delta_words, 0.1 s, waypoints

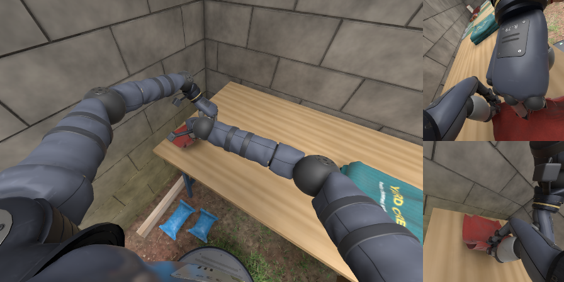R -82 529 469, -5 99 16, -34 -17 92, 0, tips 14 36 125, 24 49 125, 6 52 126, -10 42 56, -22 42 51. L -16 528 534, -1 100 1, -93 -1 37, 0, tips 15 -36 125, 24 -50 126, 6 -51 126, -10 -42 56, -22 -42 51. Base. Head 18 50. Camera 1391, 0 77 64, 100 0 0

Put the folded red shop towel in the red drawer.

R up 4 tipnear 1t506537482i494483492m499484491r500500500l500500500 L up 2 tipnear 1 tipright 1t504465483i495517492m498517489r500500500l501500500 B499500500 E496503
